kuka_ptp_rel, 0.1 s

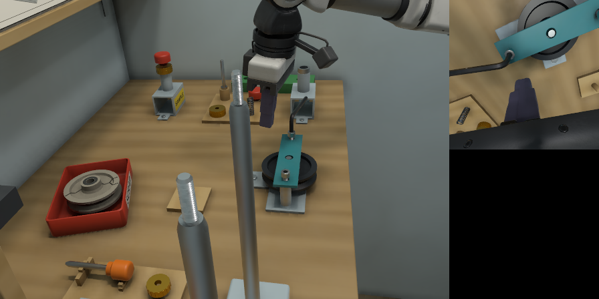R joints 38 76 -74 97 73 -101 39, 793 82 90, 12 4 -99, -25 97 1, 0. Torso joints 611. Base. Camera 458 613 421, 54 -66 -52, -80 -59 -8

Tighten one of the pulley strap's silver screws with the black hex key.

PTP_REL {A1 2.11, A2 1.95, A3 -1.87, A4 0.48, A5 3.13, A6 0.22, A7 -1.38}
SET_torso({t1 -1.3})
